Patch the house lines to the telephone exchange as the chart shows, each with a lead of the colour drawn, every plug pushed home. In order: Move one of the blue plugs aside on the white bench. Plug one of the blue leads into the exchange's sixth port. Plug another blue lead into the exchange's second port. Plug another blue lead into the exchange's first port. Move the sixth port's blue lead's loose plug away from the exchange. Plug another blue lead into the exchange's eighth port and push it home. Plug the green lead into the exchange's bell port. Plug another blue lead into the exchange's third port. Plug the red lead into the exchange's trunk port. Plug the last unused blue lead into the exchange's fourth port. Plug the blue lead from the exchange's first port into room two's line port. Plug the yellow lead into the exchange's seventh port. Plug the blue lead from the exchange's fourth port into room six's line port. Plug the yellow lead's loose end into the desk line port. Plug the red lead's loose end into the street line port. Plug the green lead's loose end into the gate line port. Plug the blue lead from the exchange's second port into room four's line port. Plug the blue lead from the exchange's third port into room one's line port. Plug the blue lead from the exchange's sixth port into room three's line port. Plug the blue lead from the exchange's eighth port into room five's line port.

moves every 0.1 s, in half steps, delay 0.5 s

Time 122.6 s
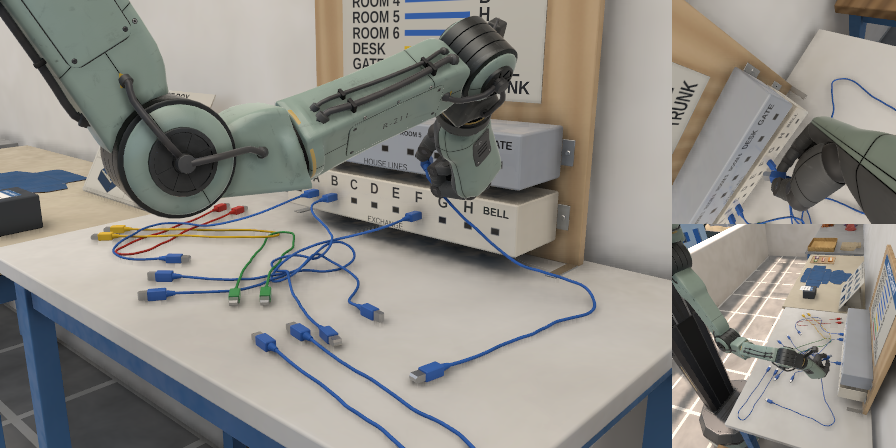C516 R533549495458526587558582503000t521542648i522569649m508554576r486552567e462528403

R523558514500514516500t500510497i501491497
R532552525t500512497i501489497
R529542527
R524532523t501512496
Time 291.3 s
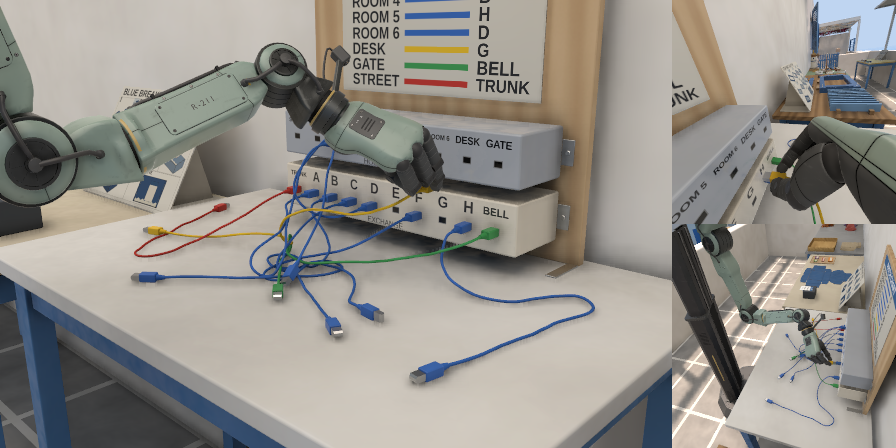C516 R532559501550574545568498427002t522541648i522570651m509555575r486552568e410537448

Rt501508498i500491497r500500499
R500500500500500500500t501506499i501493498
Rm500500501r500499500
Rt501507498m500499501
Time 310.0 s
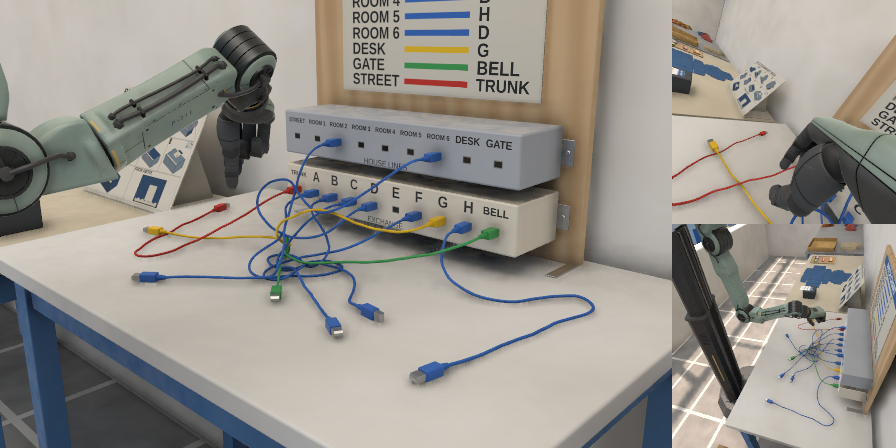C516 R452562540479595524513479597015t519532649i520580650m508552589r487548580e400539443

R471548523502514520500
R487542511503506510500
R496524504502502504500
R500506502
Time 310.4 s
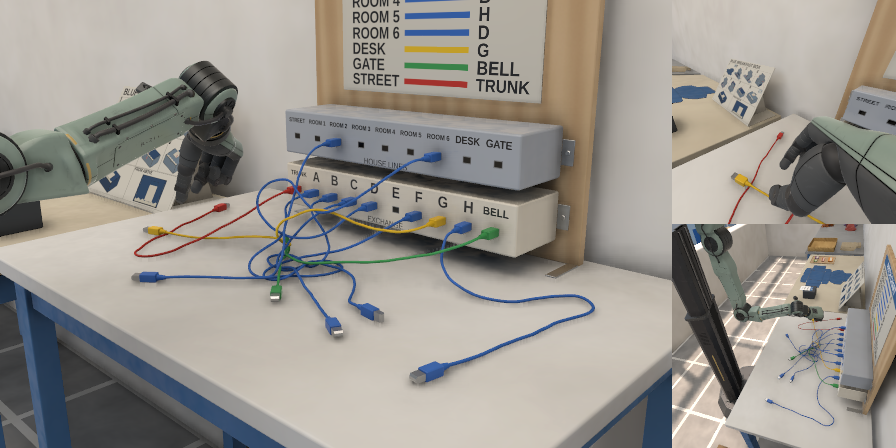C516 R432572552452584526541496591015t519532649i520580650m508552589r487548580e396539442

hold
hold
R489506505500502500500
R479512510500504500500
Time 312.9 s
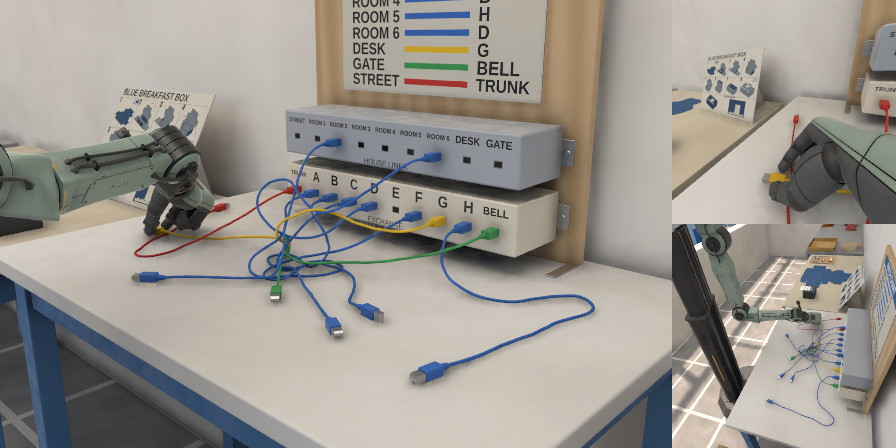C516 R418589560445576534553501585007t521537649i521575651m508552589r487548580e394539440

Ri503485494
Ri503484495m500500496r500500497
Rm500500496r500500497
Rm500500496r500500497
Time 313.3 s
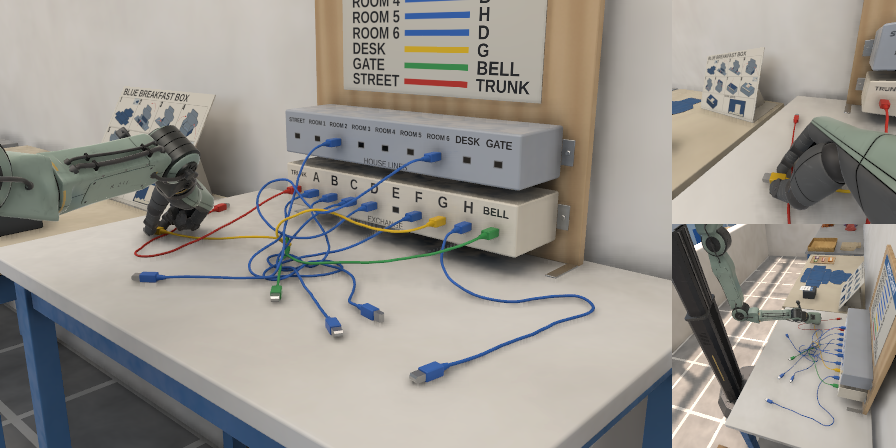C516 R418589560445576534553501585002t521539649i521569651m508552589r487548579e393539440

Rm500500496r500501497
Rt499516495m500500496r500501497
R498496500
R500474500m500501497r500501497
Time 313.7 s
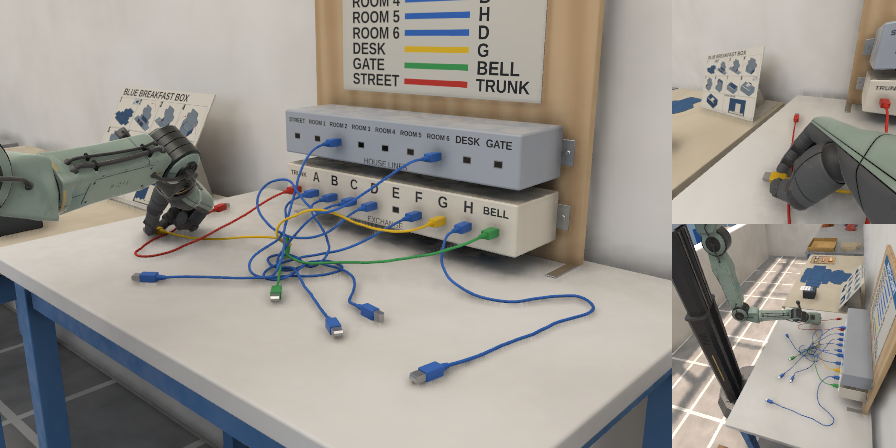C516 R418589560444576533553502585001t522540649i522569650m508552585r487548575e393539440

R504452498500502500500t501514496i501487495
R505442492500504500500t501509498i500491497m500501498r500501498
R508442485498506500500t502510497i501490496m500501499r500502498
R512444479496510500500t503512496i502488496
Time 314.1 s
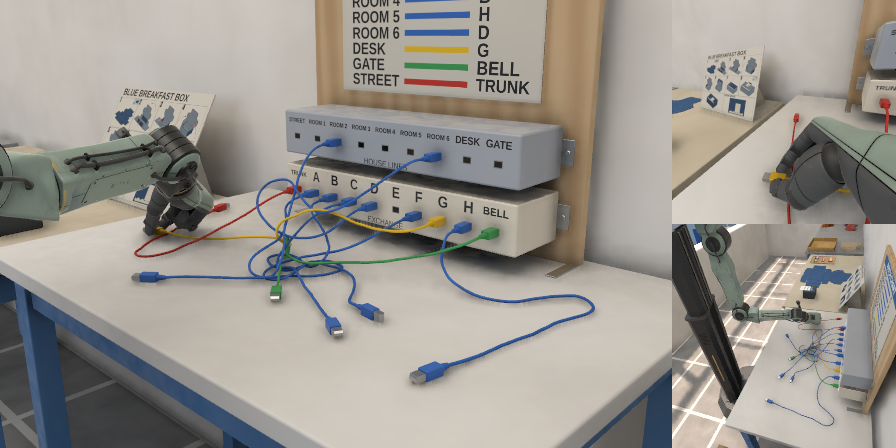C516 R418589560444576533553502585001t522540649i523568651m508552579r486549571e394539440

R522440466494518497500t503514496i502487496
R534432447492526497500t502516495i502485495
R545424434490532499500
R552420429488536499500i503484494
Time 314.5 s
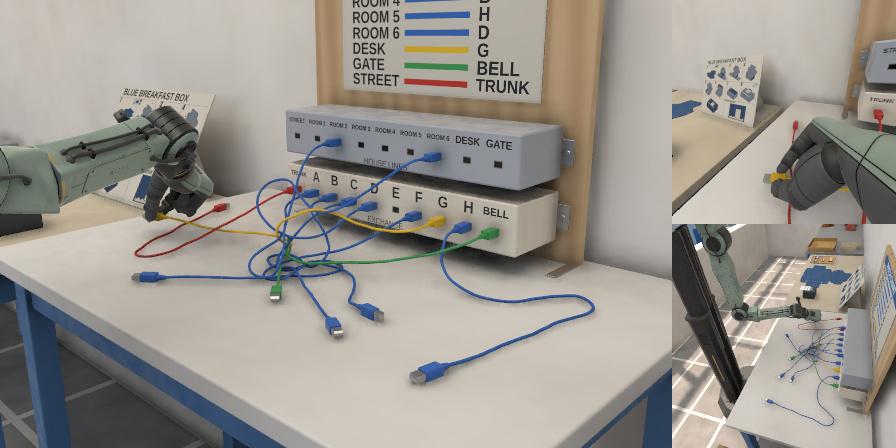C516 R419581559445577534554502584002t520540649i522569651m508553576r486550568e393540439

R562422430488540499500
R567428433488542501500
R577434436490542499500
R587442439490542497500
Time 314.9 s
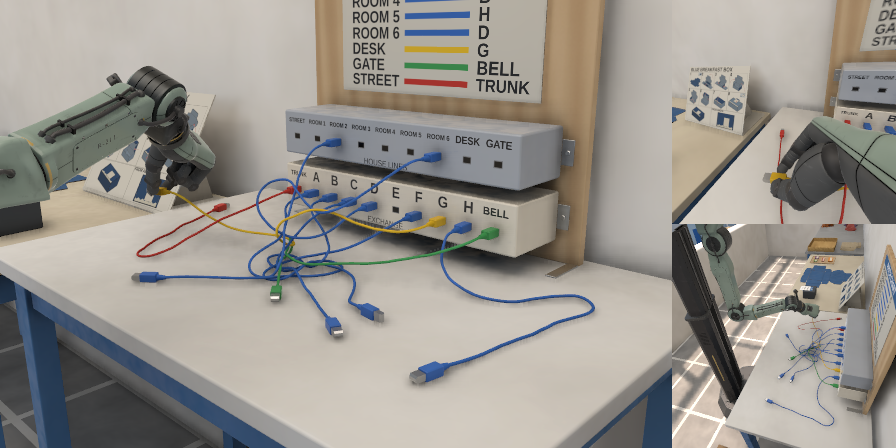C516 R425565550453579539568505573002t520540649i521569651m508554576r486552567e388540432

R593450439492542497500
R597456442494544497500
R600462444496544498500
R602468446496544496500
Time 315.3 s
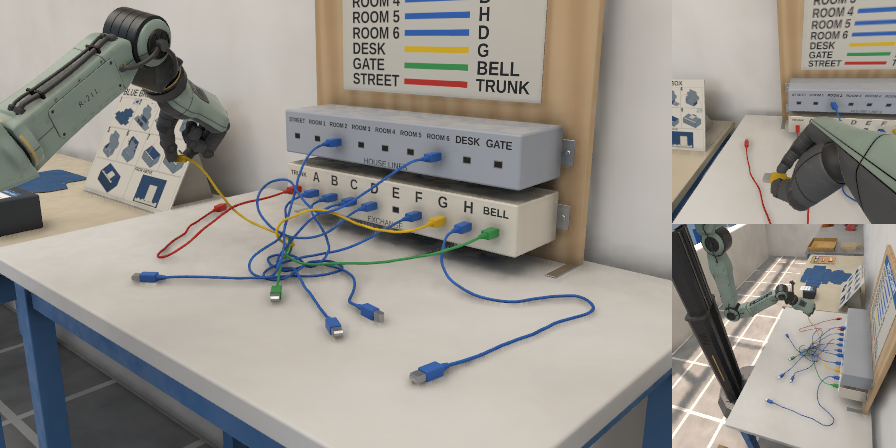C516 R440548535466583545587509549002t520540649i522569650m508554576r486552567e388540431

R604472446497544494500t503516495
R604476446499544492500
R606482449501544492500
R608486451501544492500
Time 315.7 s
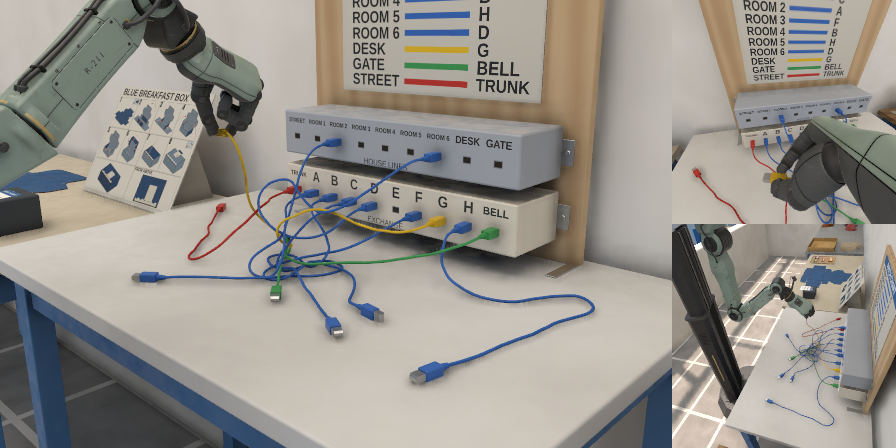C516 R461537522483585550598509517002t520540649i522569650m508554576r486552567e393540437

R609492453501544490500
R611498455503544488500
R611504459503542488500
R613508461503542488500
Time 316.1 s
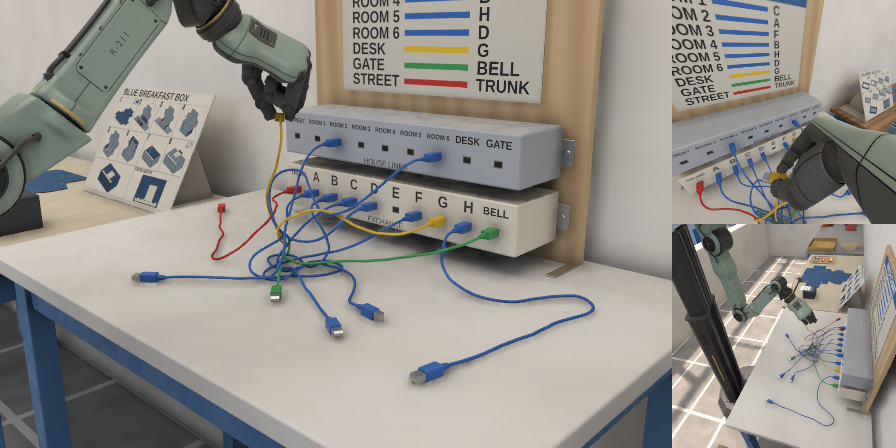C516 R485531511503585553599505485002t521540649i522568650m508554576r486552567e401539442

R610510465503542486500
R604514469503540486500
R586522481503534488500
R563534494501526490500
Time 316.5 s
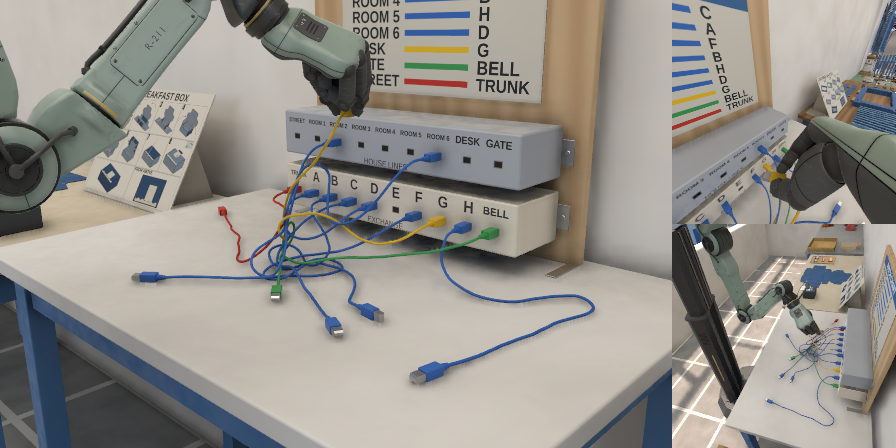C516 R510530501525583550589501454002t522540649i522568650m508554576r486552567e410537446

R535544510501516494500
R512554521
R499554526498502498500
R494548523t501511497i501490497
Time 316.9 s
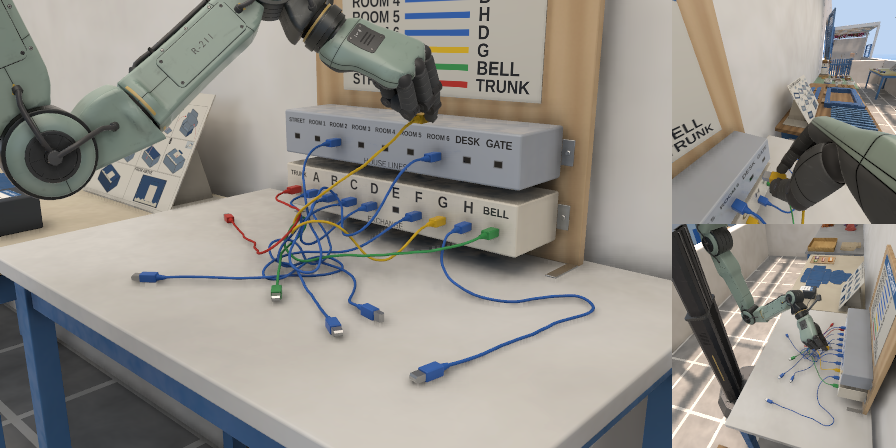C516 R531532494544579544574497432002t522540649i522568650m508554576r486552567e418535450

R494532517t501510497i501491497
R497516506t500508498i500494498
Ri501493498r500499501
R500500500m500500501
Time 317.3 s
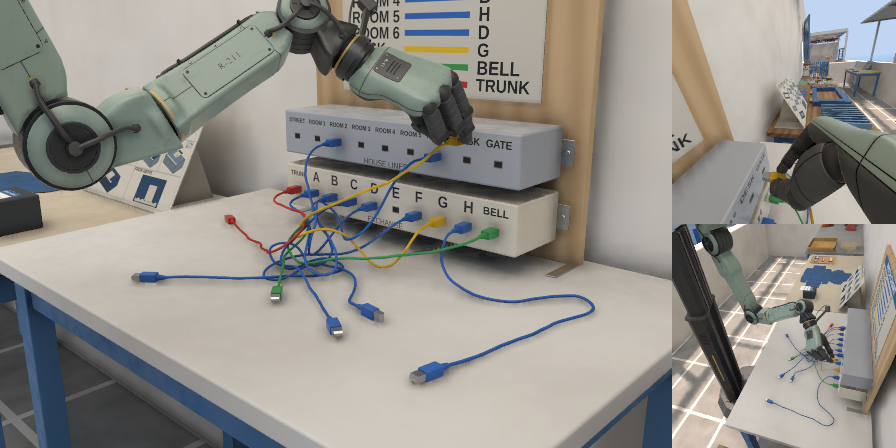C516 R541541495552576539564495423002t522540649i522568650m508554576r486552567e420533453

hold
hold
R502502502500498500500
R502502504500496500500
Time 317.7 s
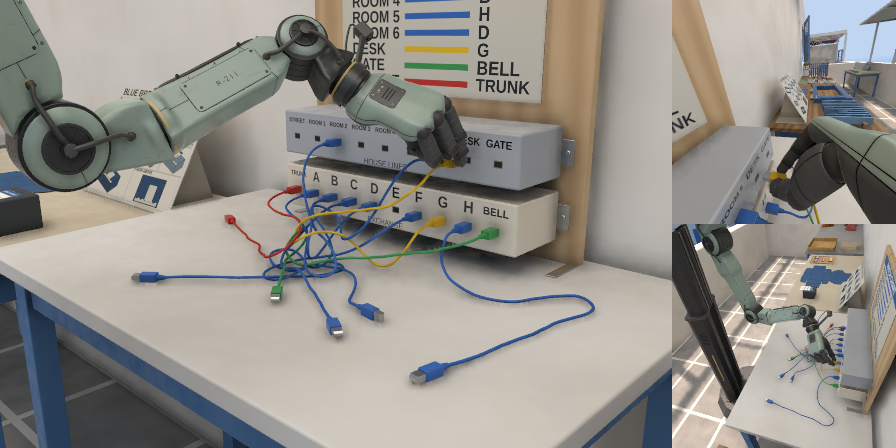C516 R540548499553576538564494423003t522540649i521569651m508554576r486552567e419534453

R504500504500494500500
R504500504
R502500504500498500500
hold
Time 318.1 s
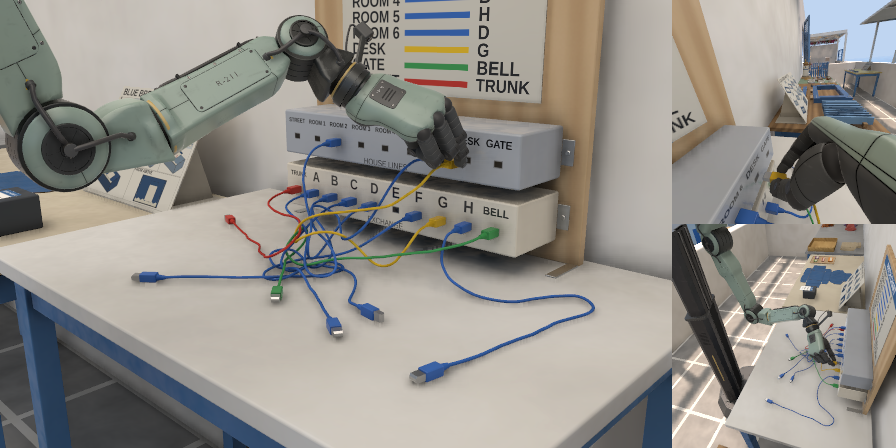C516 R540548499553576538564494423003t522540649i521570651m508554576r486551568e419534453

hold
hold
R502500502
R505500507
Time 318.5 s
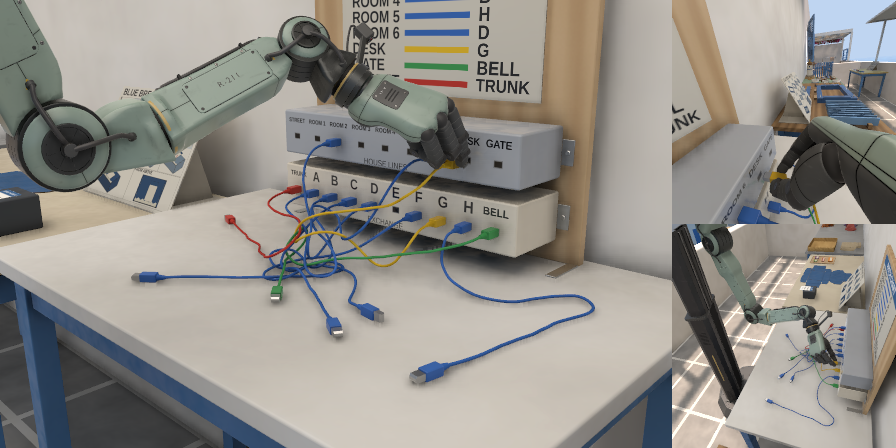C516 R540549500552576539566494425003t522540649i521570651m508554577r486551568e419534453

R507500507500498500500
R507500507
R507500507
R505498507
Ri501491497
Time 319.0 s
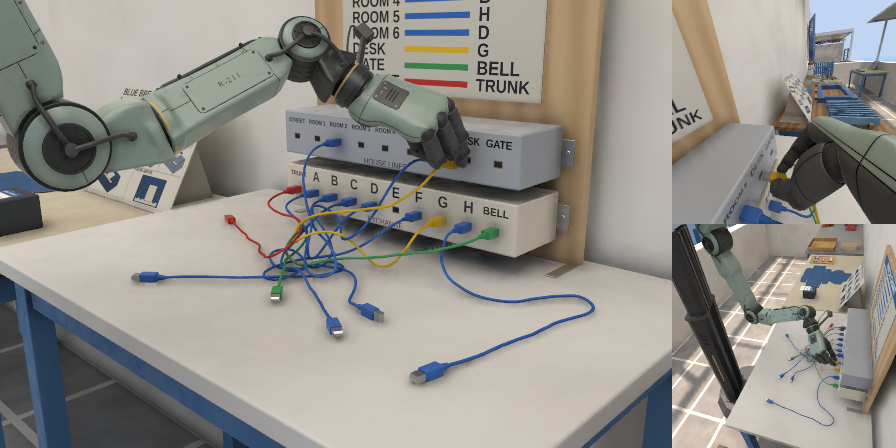C516 R540549501551576540567494426003t522540649i521570651m508554577r486551568e419534453

Rt501509498i502489497
R502502504t501511497i502488496
Rt501513496i502487495m500500499
Rt502514496i503485495
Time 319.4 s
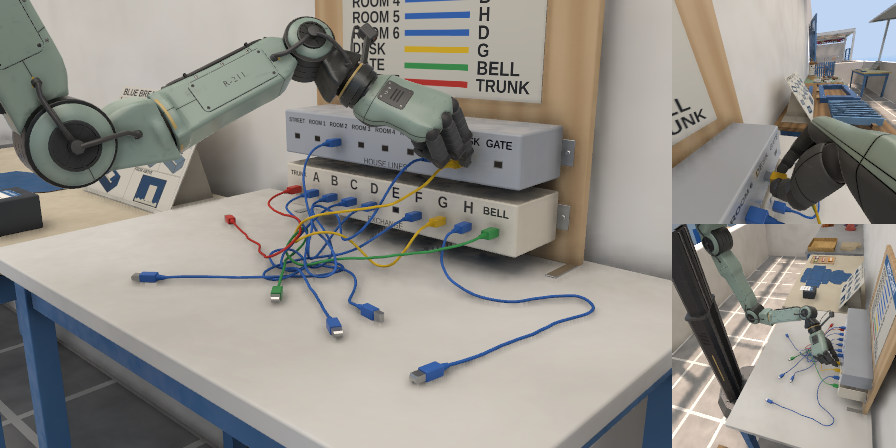C516 R542549502551576540567494426003t521540649i521570651m508554577r486551568e421533454

Rt502518494i503482493
R501500506500502500500t503529488i505471487m500499501r500500501
R503500508500504500500t505538482i508462480
R503502508i508461480r500501500
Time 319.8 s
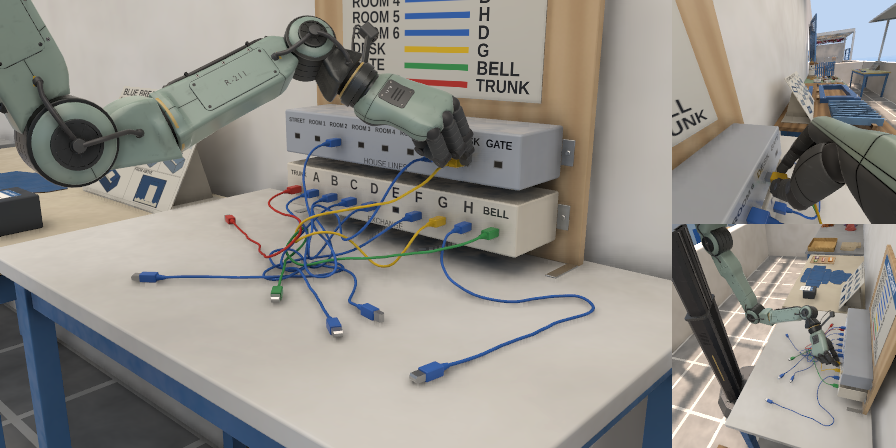C516 R542548502551576540567494426002t521540649i521569651m508554577r486551568e421533454

R503502510500504500500i507461479m500501499
R503502510
R505502513500504500500r500500499
R505502515
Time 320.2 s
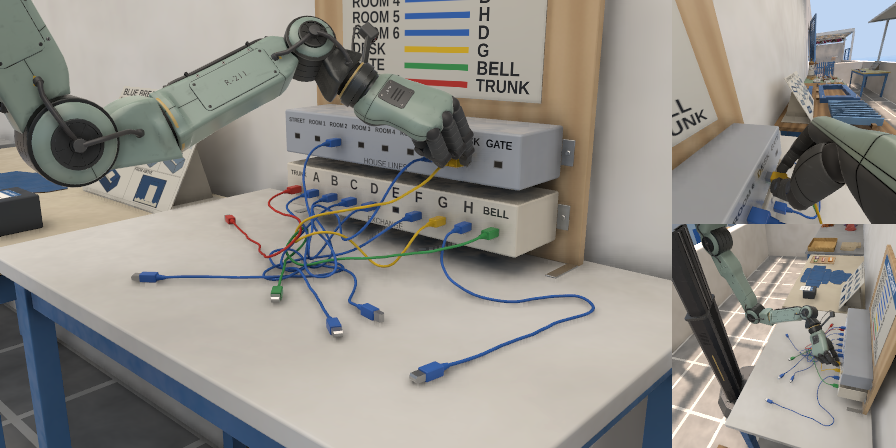C516 R542548503551576540567494426001t521542648i522569650m508554576r486551568e421533455

R506502517500504498500
R510504519
R512504521502502500500
R512504523502502500500
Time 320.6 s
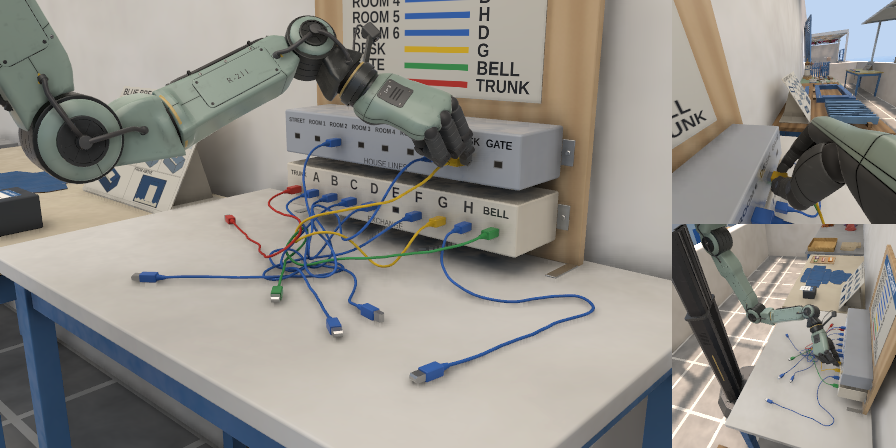C516 R543549503553576538564494423000t521543648i521569650m509554576r486552568e422532456

R508506521
R505504511500494500500t505535484
R504502502500488500500
R504500500
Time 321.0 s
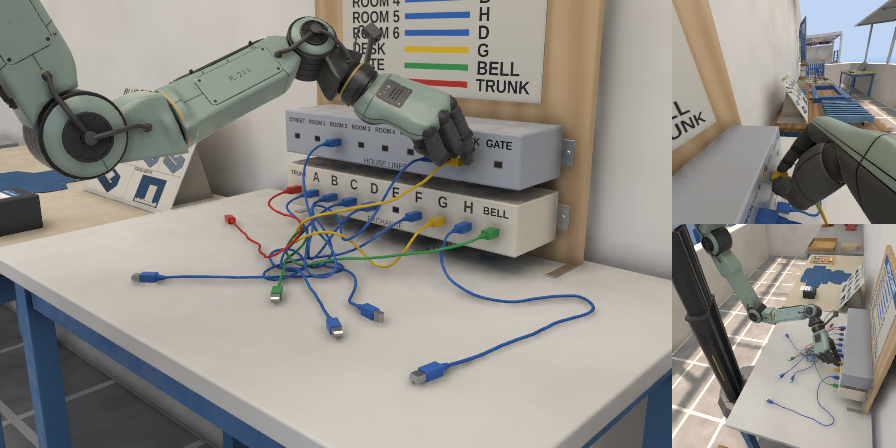C516 R543548504554576536561493421000t520543648i521570651m509554576r486552567e424531458

hold
R502500504500498500500
R502500504
Rt503529488i506467485
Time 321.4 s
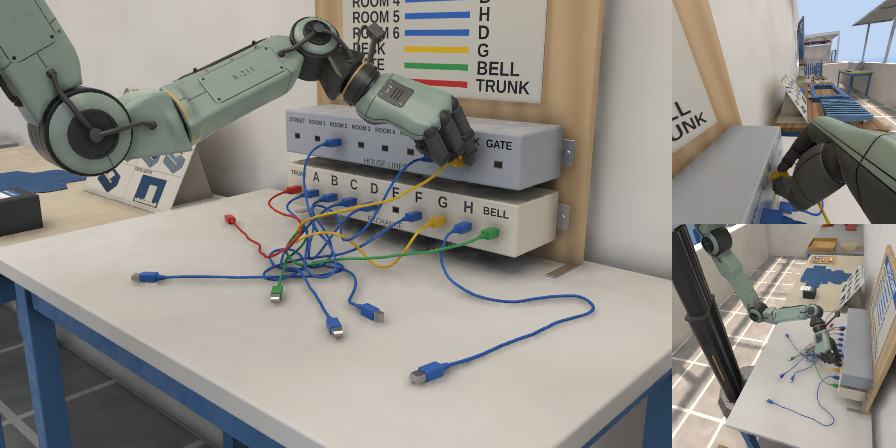C516 R544549505554576536561494421000t519544647i521570651m509554576r486552567e424531458

R502500502t501512496i502487496
R500500500t500499500i500501500
R498500500
R498500500500500500500i500501500
Rt500500499
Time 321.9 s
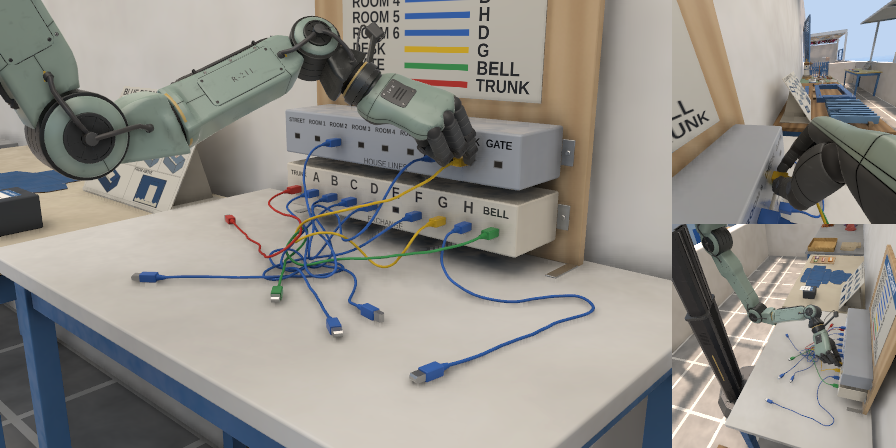C516 R544549505553576538564494423000t519543648i521570651m509554576r486552567e423531457

R498498498t500498499i500502499
R493486493t500494500i499506499m500500502r500499503
R485470486t500490501i499510499m500498508r500499506
R480458482t500493501i499507500m500499505r500499506
R478454480i499502500m499499508r500499507
R478452478i500499500m499501505r500499506
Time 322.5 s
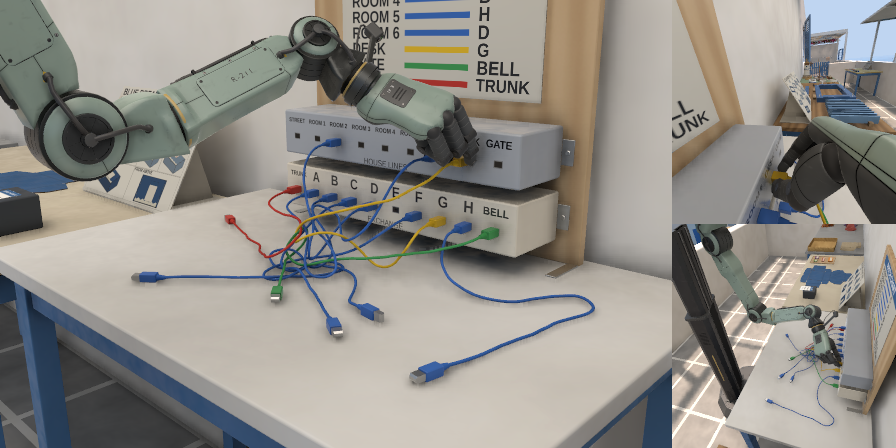C516 R544548505553576538564494423004t519541648i521573651m509554576r486552567e423531457

R474450477r500498505
R460442480500496500500m500500503
R443436488502492500500m500500502
R426456518502484502500m500500502r500500501
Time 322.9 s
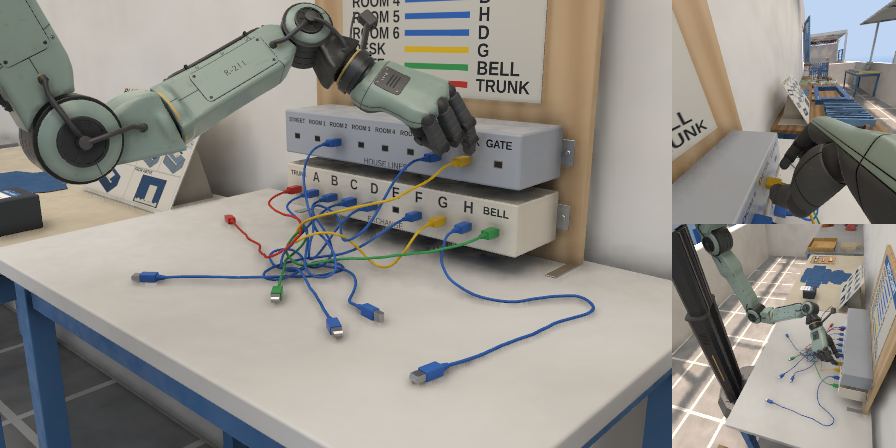C516 R541543502553576538564494423015t519533648i520581650m509553582r487551573e421532455

R414488551500474502500m500500502
R412512573500468502500
R417524582502468502500
R423530583502468502500
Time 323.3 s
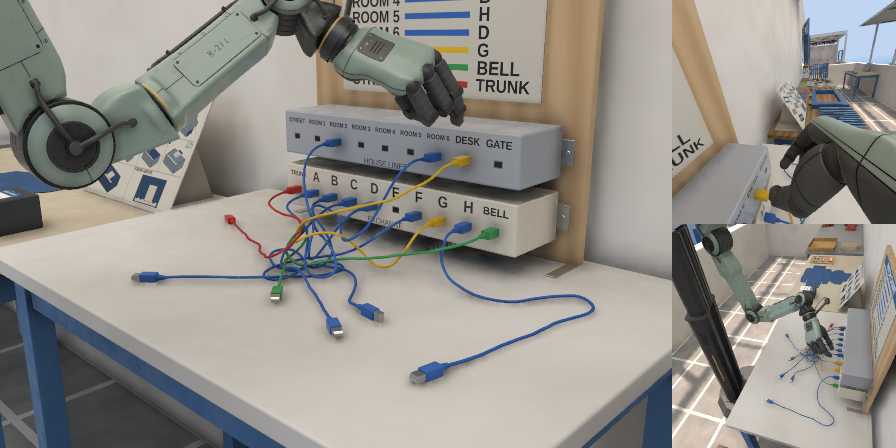C516 R534531497553576539565494424016t519532648i520581650m508553587r487549579e419533453

R423534581502468504500
R421536580502468504500
R419536582502468502500
R421538580502468502500
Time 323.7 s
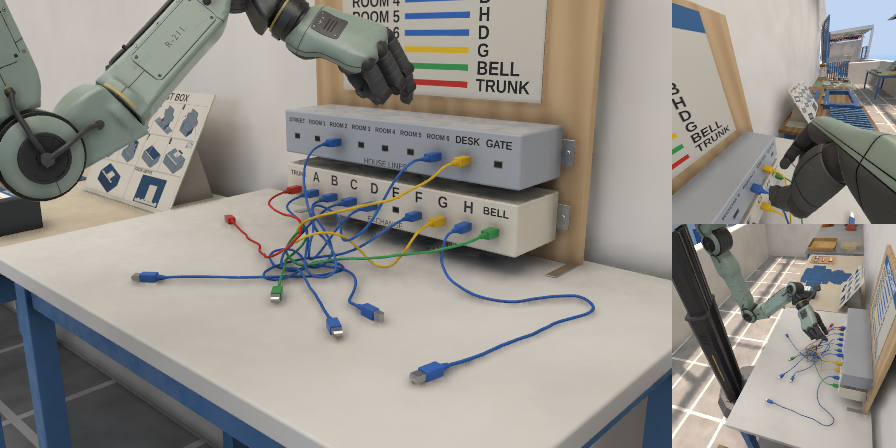C516 R516526506544576547577495436016t519532648i520581650m508553589r487549580e410536451

R421540580504468504500
R420544578502470504500
R420546576502470502500
R420546576502468502500
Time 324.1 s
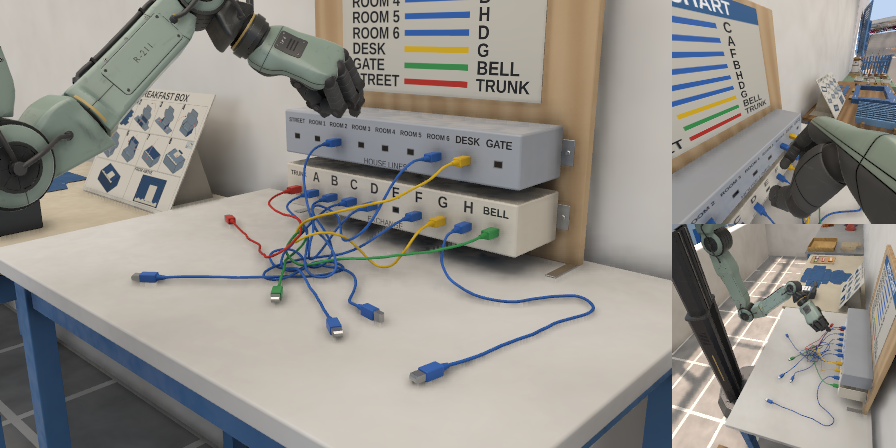C516 R498533523531576557589497455016t519532648i520581650m508553589r487549580e402538447

R420548576502468504500
R422552574502470504500
R424558571502472504500
R435572562500476502500
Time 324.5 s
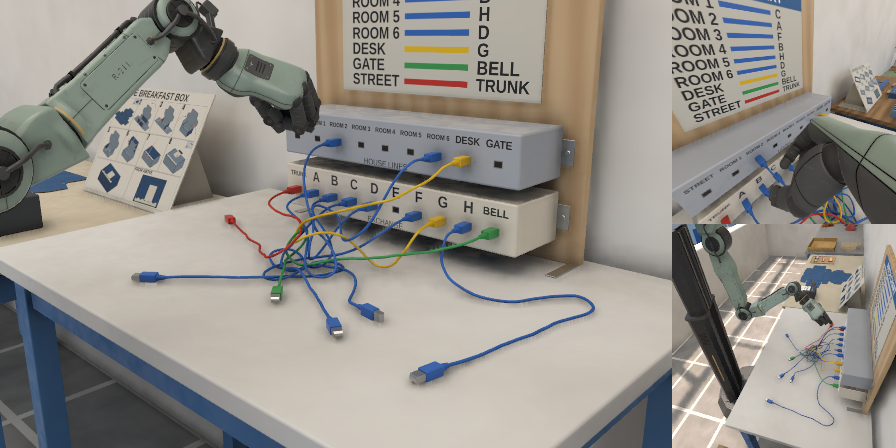C516 R477543543514577563598499479016t519532648i520581650m508553589r487549580e396539444

R448584551500480502500
R469586531502486502500
R489582511
R498568500
